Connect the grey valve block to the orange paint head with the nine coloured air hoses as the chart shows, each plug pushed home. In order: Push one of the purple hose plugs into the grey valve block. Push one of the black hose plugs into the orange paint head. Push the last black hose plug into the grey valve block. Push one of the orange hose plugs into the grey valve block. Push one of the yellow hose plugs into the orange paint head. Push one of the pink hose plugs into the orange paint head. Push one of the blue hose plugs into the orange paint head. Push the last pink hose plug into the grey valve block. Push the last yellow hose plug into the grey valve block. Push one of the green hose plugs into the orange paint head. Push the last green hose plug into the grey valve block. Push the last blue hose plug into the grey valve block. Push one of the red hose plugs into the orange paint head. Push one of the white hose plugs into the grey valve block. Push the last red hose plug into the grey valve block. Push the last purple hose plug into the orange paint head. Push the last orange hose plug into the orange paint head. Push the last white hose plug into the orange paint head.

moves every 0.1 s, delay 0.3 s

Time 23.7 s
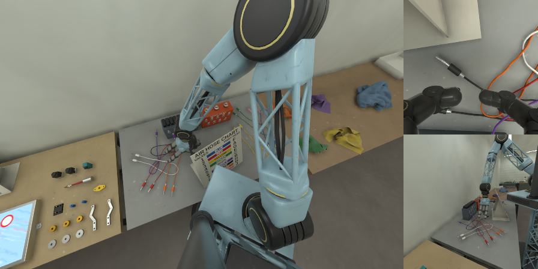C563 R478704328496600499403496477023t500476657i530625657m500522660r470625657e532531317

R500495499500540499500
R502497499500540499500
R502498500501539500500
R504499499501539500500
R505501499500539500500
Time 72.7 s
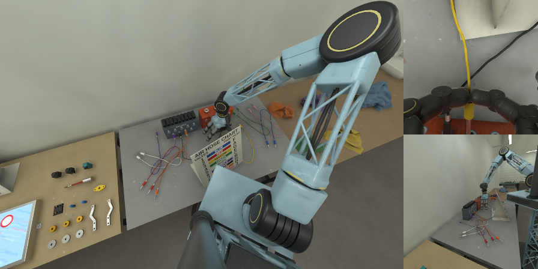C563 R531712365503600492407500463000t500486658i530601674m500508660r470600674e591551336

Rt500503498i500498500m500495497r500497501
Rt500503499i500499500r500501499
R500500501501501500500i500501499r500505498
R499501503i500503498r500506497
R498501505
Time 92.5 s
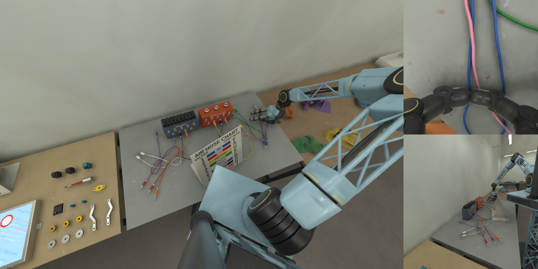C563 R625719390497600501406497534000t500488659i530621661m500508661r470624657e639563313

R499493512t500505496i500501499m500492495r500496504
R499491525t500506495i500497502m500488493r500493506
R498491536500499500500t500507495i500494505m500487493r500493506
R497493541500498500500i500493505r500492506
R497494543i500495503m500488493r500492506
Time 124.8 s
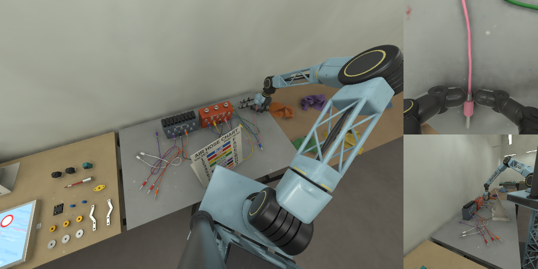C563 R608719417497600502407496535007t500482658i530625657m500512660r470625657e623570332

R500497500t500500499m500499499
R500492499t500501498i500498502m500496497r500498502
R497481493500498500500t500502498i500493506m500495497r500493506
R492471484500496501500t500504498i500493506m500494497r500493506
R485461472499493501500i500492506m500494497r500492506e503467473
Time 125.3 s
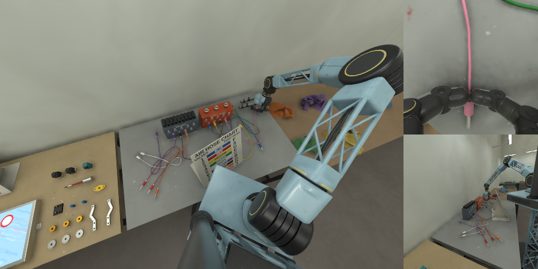C563 R608718417497600502407496535001t500485658i530624657m500509660r470624657e623569332

R480457461498489502500t500505498i500492506m500493497r500492506e503462466
R474457456498486503500i500492506m500492496r500492506e501460464
R470459453498486503500t500506497i500492505m500491495r500492505e498462464
R466463453497486503500i500492505m500490495r500492505
R463466453497485503500i500492505r500492505
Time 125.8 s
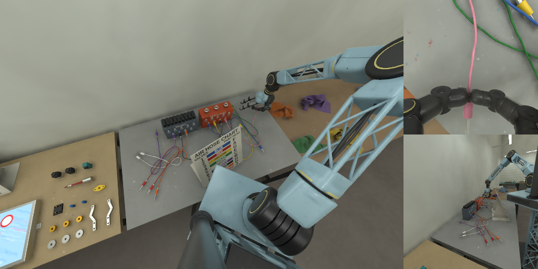C563 R600699402495600501402495521000t500485658i530613666m500508660r470613666e623552318

R457469456496485503500i500492505m500490494r500492505
R452472459496486503500i500492504r500492504
R447477464496488503500
R443482468496489504500
R438488473496490503500i500497501r500496501
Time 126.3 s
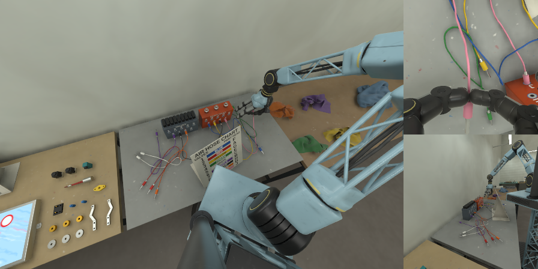C563 R580682380491600496400491496000t500485658i530601674m500508660r470601674e618535303

R436493477496491503500e483497511
R433497481496493503500e482502518
R433500483497494503500e480505522
R433504485497495502500
R433507485497495502500
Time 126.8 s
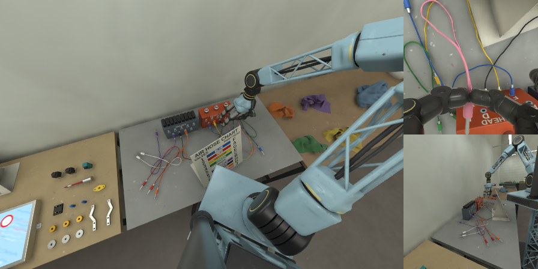C563 R549676366489599489403487480000t500485658i530595676m500508660r470594676e608530304

R434510484497496503500
R435512484498496503500
R437516483499497503500
R439522484499497503500
R447534485500497504500
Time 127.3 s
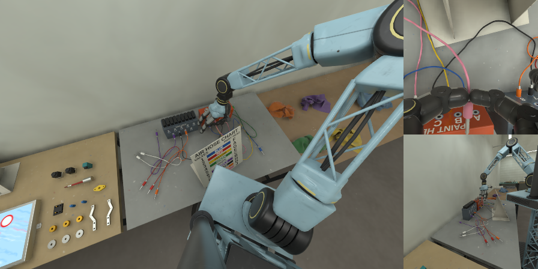C563 R514680358487598483405483473000t500485658i530595676m500508660r470594676e592535319

R456544488501497506500
R471552491502498506500
R486553495503498505500
R496545498
R500532500501499502500
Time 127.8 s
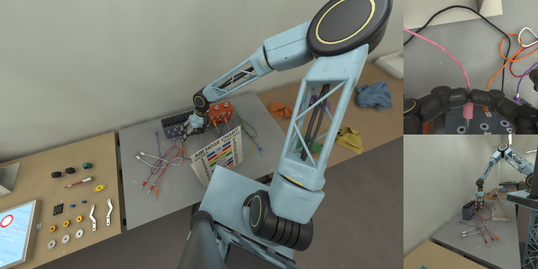C563 R489699351482597482408477468000t500485658i530595676m500508660r470594676e575547336

R501517501
R502506500501500501500
hold
hold
hold
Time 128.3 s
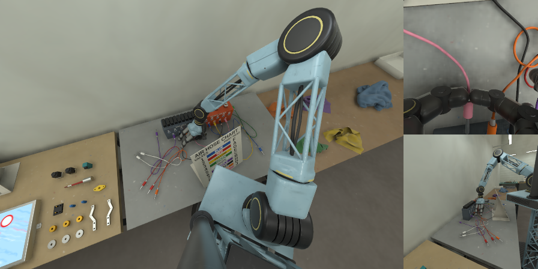C563 R487714351479596483409474466000t500485658i530595676m500508660r470594676e570555343

hold
hold
hold
hold
R500499503499499502500
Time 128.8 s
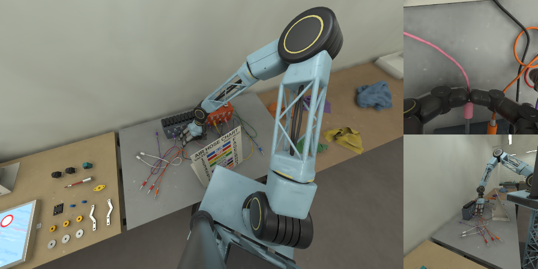C563 R488713351479596484409474466000t500485658i530595676m500508660r470594676e570555343

R500499505499499504500
R500499507
R499499507
R497499506501499501500
R497499507502499502500
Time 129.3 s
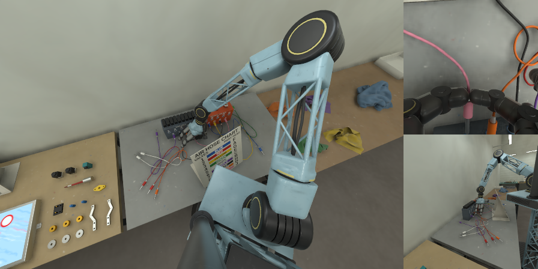C563 R487713352476595482411471466000t500485658i530595676m500508660r470594676e575557344

R498496507507498503500
R498495506512497505500
R497496506515496507500
R498498507514496507500
R497498510511497505500
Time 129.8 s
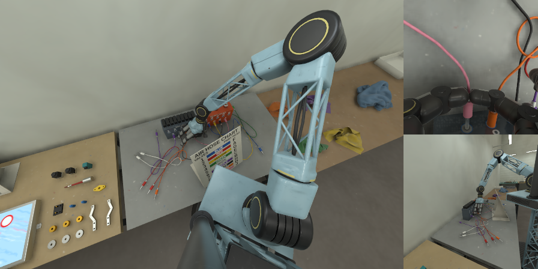C563 R486712356472596490413471460000t500485658i530595676m500508660r470594676e573554342

R496498512508498504500
R496499513
R495499516
R494499517
R496499511
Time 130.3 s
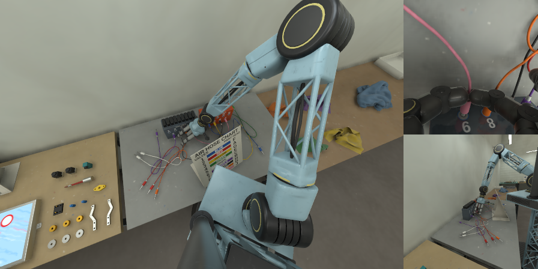C563 R485712359465593504418471452000t500484659i530595676m500508660r470594676e564547338

R497498509
R497499508
R499498504
R500498500
R501499499
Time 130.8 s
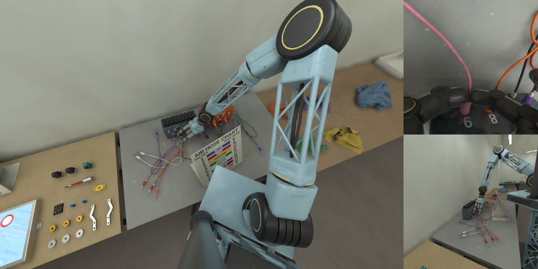C563 R484712361465593504417471452000t500485659i530595676m500508660r470594676e565548339

hold
hold
Rt500506496m500493496
Rt500502499m500497499
Rt500499500m500501500
hold
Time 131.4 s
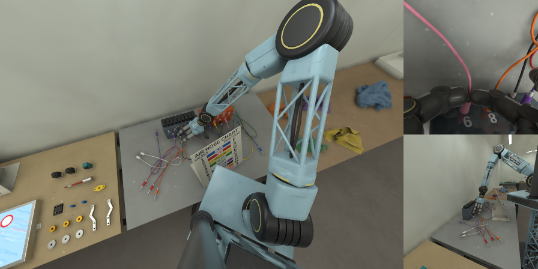C563 R485712361464593504418471451001t500484659i530595676m500508660r470594676e564547337

Rt500499500m500501500
Rt500498500m500501500
Rt500496500i500504498m500504500r500504498
Rt500494499i500512494m500509500r500512494
Rt500492499i500520489m500511500r500516491
Rt500495499i500520488m500509500r500520488
Rt500498499i500516489r500514491
Ri500509492r500510494
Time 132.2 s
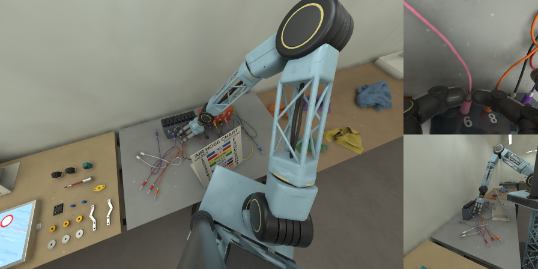C563 R485711361464593504418471451012t500479659i530603672m500514660r470601672e564547337

Ri500505495r500507495
Ri500505496r500506495
R500497499i500503497
R502485495495502497500r500505496e518497496
R505472489490505494500i500505496e532496493
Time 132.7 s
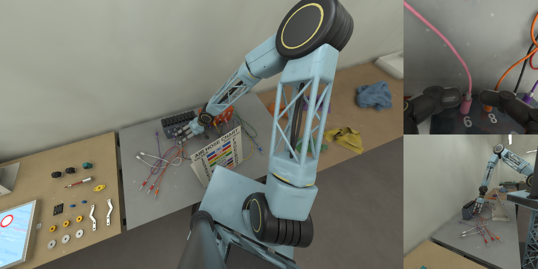C563 R485711361464593504418471451022t500476658i530619662m500521660r470621660e564547337

R510458488486509492500i500503497r500504496e538491488
R515446491483513490500r500501499
R525442497484519490500i500505496
R540448502487525492500i500503497
R552458507492531494500
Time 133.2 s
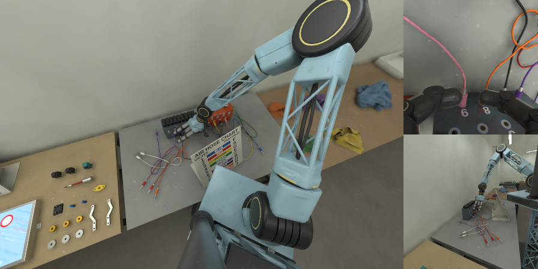C563 R488699357472596494411472463022t500476658i530619662m500521660r470625657e577542331

R559467510496535496500i500505496
R562475512499538496500i500503497
R564480513500540496500
R563485515500541496500i500505496
R560490517500541496500i500507494
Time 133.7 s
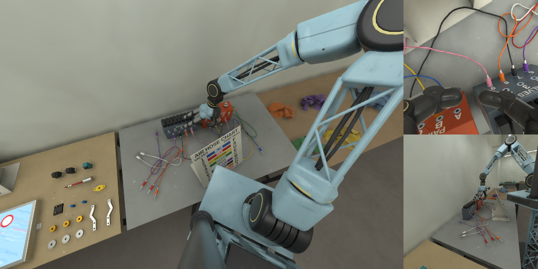C563 R511676359478597492403479516022t500476658i530619662m500521660r470625657e587525308

R557496518500541496500
R554502520500541495500
R553509521499541495500i500503497
R551516522498541495500i500503497
R550522521498541496500
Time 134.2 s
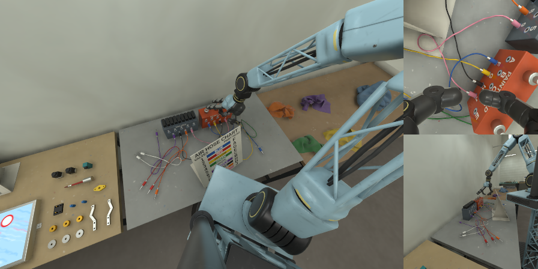C563 R542671368483598506438484577022t500476658i530622659m500521660r470625657e584516293

R549528522498541496500
R549534522498541496500i500504496
R549539523497541496500
R547543522497540497500
R544544520498537497500
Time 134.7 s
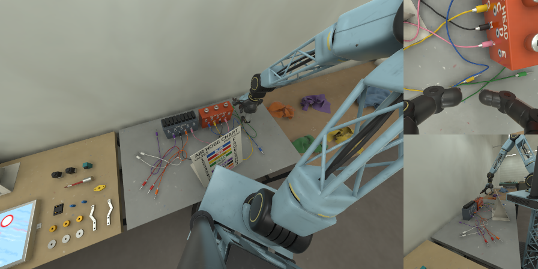C563 R569681379495599510506491599022t500476658i530622659m500521660r470625657e581521305

R537541517498531498500
R526535513499522498500
R516525508500513498500
R506513503500505499500
hold
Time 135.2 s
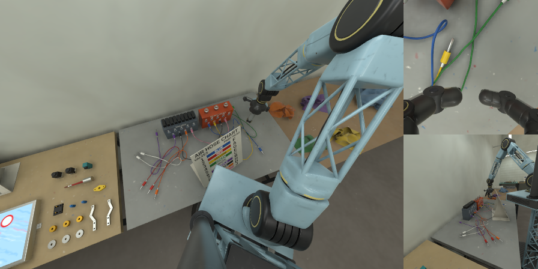C563 R591702388502600504564495576022t500476658i530622659m500521660r470625657e581536325

hold
hold
hold
R489507499
R480515498500501499500
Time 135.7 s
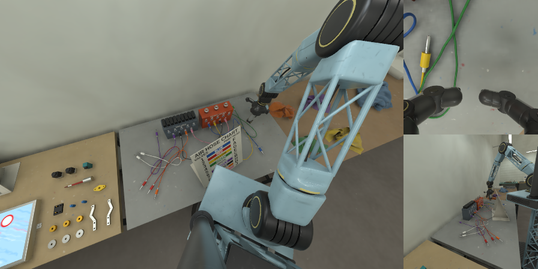C563 R594707390503600504570495571022t500476658i530622659m500521660r470625657e581539328

R479519498
R486516499
R494509499
R498504500
hold
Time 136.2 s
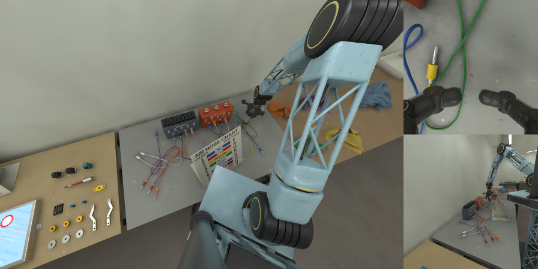C563 R587713389504600504570494571022t500476658i530622659m500521660r470625657e575542332

hold
R501508500
R500516499501500501500
R500517500
R501511500
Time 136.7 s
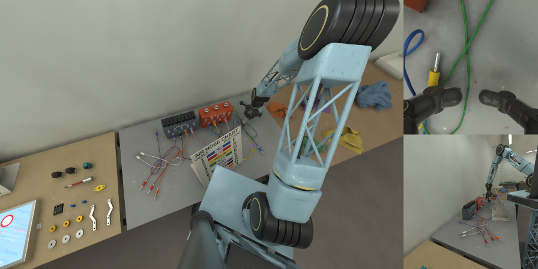C563 R586715389504600504570494571022t500476658i530622659m500521660r470625657e575544333

R500506500
hold
hold
R501502500t500499502
Rt500500502i500503498m500499501
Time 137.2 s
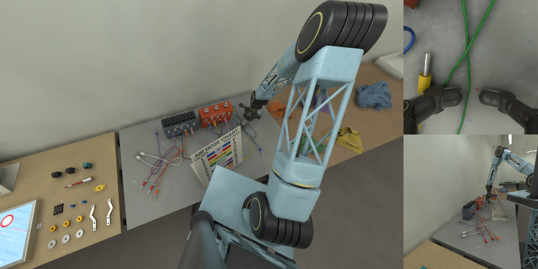C563 R586720389503600504570495571021t500477657i530622659m500521660r470625657e576547336

R501501500t500504501m500495500
hold
R501501500t500504501m500495500
Rt500503501m500495500
Rt500503501m500495500
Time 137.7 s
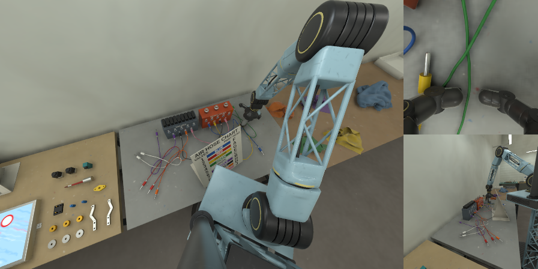C563 R586720389503600504570495571017t500478657i530624658m500519660r470625657e576547336

Rt500503501m500495500
Rt500503500m500495500
Rt500504500m500495500
Rt500504500m500495500
Rt500504501m500495500
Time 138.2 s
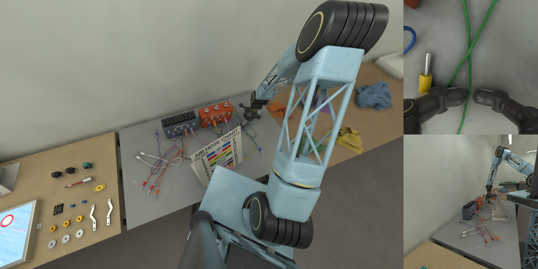C563 R586720389503600504570495571006t500483658i530625657m500512660r470625657e576547336

Rt500504501m500495500
Rt500504501m500495500
R501501500t500501500
R501501500t500502499i500499501m500495497r500499501
R500500500t500505497i500493506m500491494r500494505
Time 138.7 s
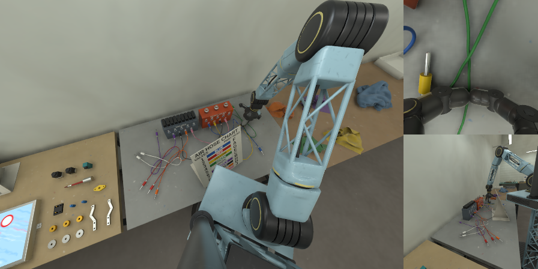C563 R586720389503600504570495571000t500487658i530625657m500506661r470625657e576547336

R500499500t500507496m500488493r500493506
R500497500i500492506r500493506
R503495500500499500500i500492506m500489493r500492506
R513494501500494500500i500492506r500492506
R525495504500488499500i500492505r500492506e527499493
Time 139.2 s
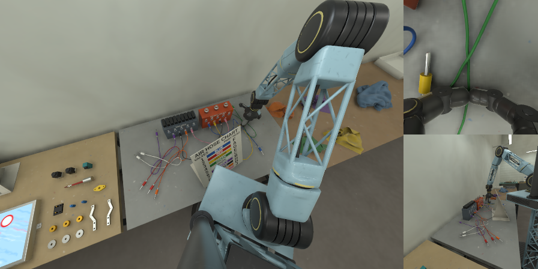C563 R586720389503600504570494571000t500487658i530619662m500506661r470619662e576546335

R535496506501483499500i500492505r500492505e535502492
R540497508502481499500i500492505r500493504
R541498509502481499500i500492505
R541500510502482499500i500492505r500494503
R540501510502483500500i500494503r500494503
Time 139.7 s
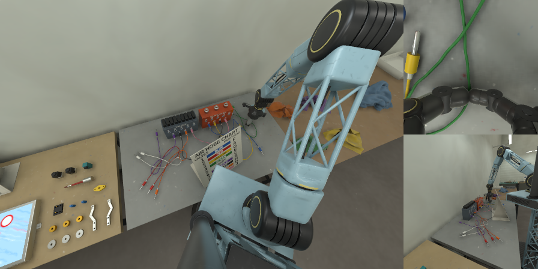C563 R597717391504600506556493582000t500487659i530607670m500506661r470607670e588546332

R539502511503484500500r500494503
R533502509503486499500r500495502
R525502508503489499500i500498501r500495502
R513501505i500497501
hold
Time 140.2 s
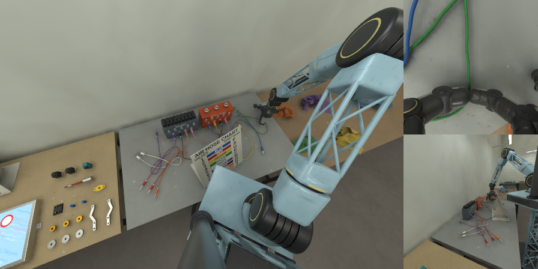C563 R617717396502599511528489595000t500487659i530597675m500506661r470599674e607550328

hold
hold
hold
hold
hold
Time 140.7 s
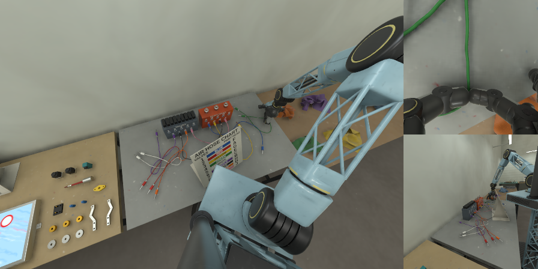C563 R622718398502599513521487597000t500487659i530594676m500506661r470595676e611552327

R511494500502498499500
R523489500504497499500
R529488499505497499500
R526493498
R516497499502499500500
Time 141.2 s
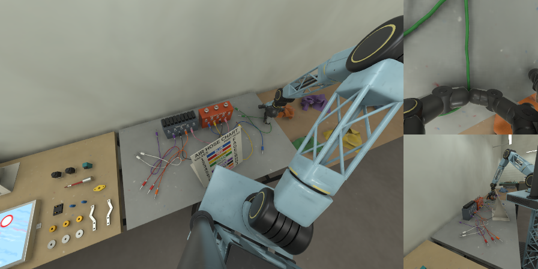C563 R625716398503599514519485597000t500487659i530594676m500506661r470595676e613550324

hold
hold
hold
hold
hold
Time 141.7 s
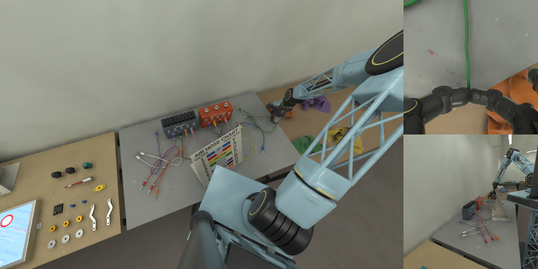C563 R633714398503598519517481597000t500487659i530594676m500506661r470595676e618550320

Rt500506496i500503499m500490493r500502499
Rt500500498i500513493m500500496r500513494
Rt500493499i500521488m500511498r500523487
Rt500490500i500521487m500515499r500522486
Rt500489501i500518487m500515501r500517487
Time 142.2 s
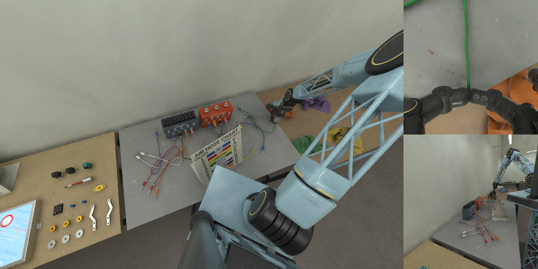C563 R633714398503598519517481597000t500487658i530596676m500506661r470596676e618550320

Rt500494501i500512491m500508501r500509492
Rt500497500r500505496
Rr500505496
hold
Rr500502498
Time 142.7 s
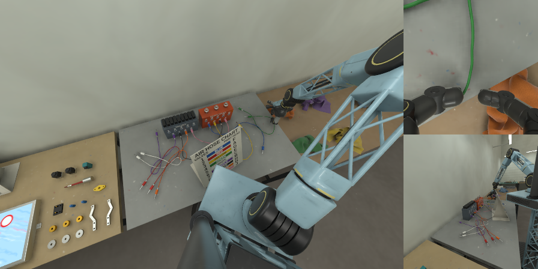C563 R633714398503598519517481597021t500477658i530623658m500521660r470621660e618550320

hold
Rr500502498
R496493499499496500500
R489477496499487500500
R481465492499476500500
R474464488498466500500
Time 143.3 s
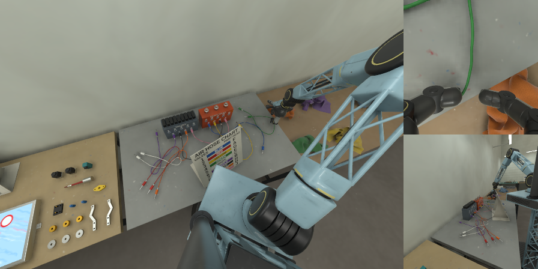C563 R633713398503598518515481597022t500476658i530624657m500521660r470622659e618549320

R468471487497459500500
R466477488497457500500
R465480487497457500500
R465484487497457499500e515501486
R464488487497457499500
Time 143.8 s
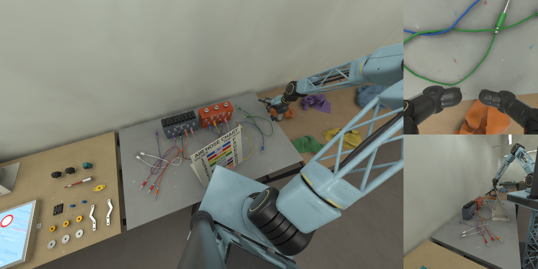C563 R619697392494599514458485589022t500476658i530625657m500521660r470622659e623541306

R464492488497457499500
R463496489497458498500
R460501490498458498500
R458506490499458498500
R458510491499458498500
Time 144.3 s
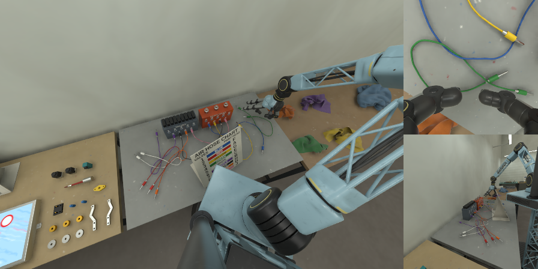C563 R601692386491600504407490536022t500476658i530625657m500521660r470622659e627542303

R458515493499458497500e497515522
R458520494500460497500
R463525495501466498500
R474529496501476499500
R486526498500487500500
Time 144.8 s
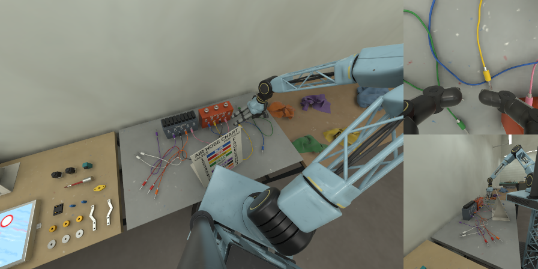C563 R579698382496600498407496463022t500476658i530625657m500521660r470622659e626548312

R494515499
hold
R500499500501500500500
hold
hold
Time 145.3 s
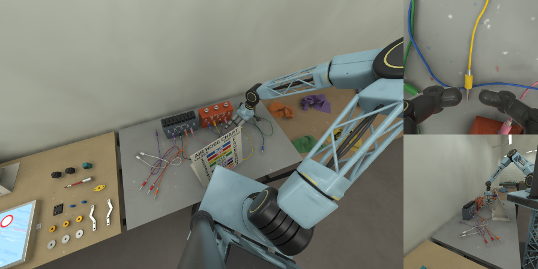C563 R572707381498600497418496442022t500476658i530625657m500521660r470622659e624554320

R507513492
R512527486500501501500
R511531488
R505524495e505515509
R500513499
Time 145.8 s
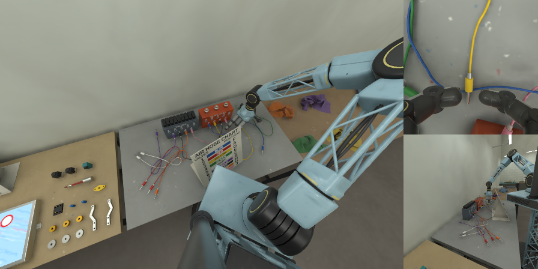C563 R574713378497600498418497443022t500476658i530625657m500521660r470622659e625556321

hold
R500500500r500503497
Rr500504496
Rt500502500m500498500r500503497
R500500499t500505500m500495500r500502498
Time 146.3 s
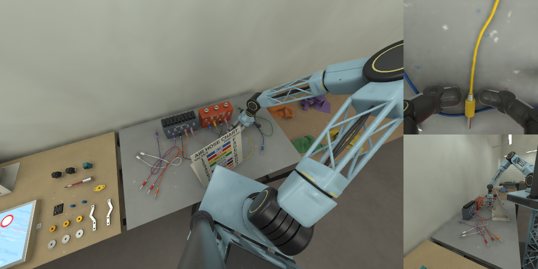C563 R575719377497600498418496443022t500476658i530625657m500521660r470623659e626560324

R500499498t500505500m500495500
Rt500504500m500495500
Rt500504500m500495500
Rm500495500
Rt500504500m500495500
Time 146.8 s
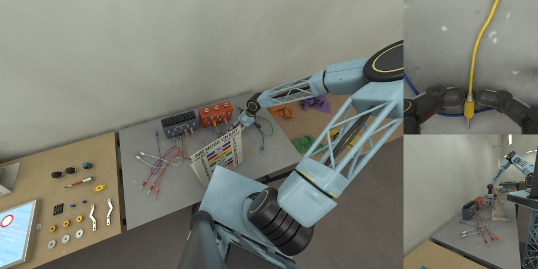C563 R575719376497600498418496443013t500480658i530625657m500517660r470622659e626560323

Rt500504500m500495500
Rt500504500m500495500
Rt500505500m500495500
Rt500501499m500498499
R500497500t500504497i500497503m500494496r500500499
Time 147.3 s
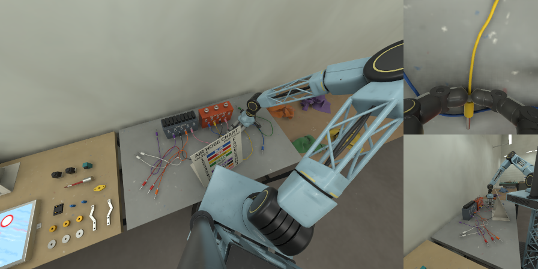C563 R575719376497600498418496443002t500485658i530625657m500510661r470622659e626560323

R499492500t500504497i500494505m500493496r500498502
R495481498i500494505r500497502
R489470495499499500500i500495504r500498502
R475460493498497500500t500505498i500493505m500492496r500497502
R462455492498496500500t500505497i500492506m500491495r500498501
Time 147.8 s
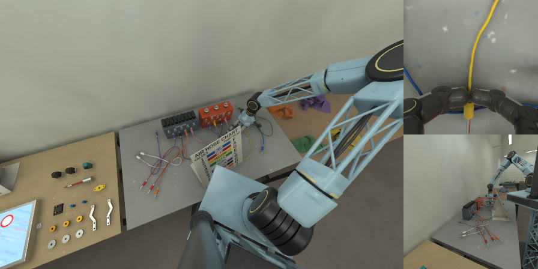C563 R574716376497600498418496443000t500486658i530619662m500509661r470618663e625557321

R451457491497496499500i500492506r500498502e478478495
R446460490496497499500t500506496i500492505m500490494r500499501
R443465489496497500500i500493504m500489494r500499500
R441469489496498500500i500494504r500498501
R439474486496500500500i500493504r500498501
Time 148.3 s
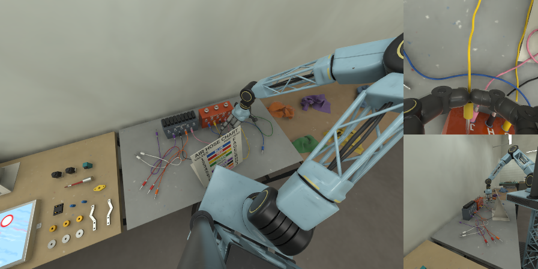C563 R555694372498600494421495439000t500486658i530609669m500508661r470611668e616545317

R437479485496502500500r500494504
R436485482496503500500e468497515
R436489480496505500500i500497501e467500517
R437492478496507501500
R437493477497509501500i500497501
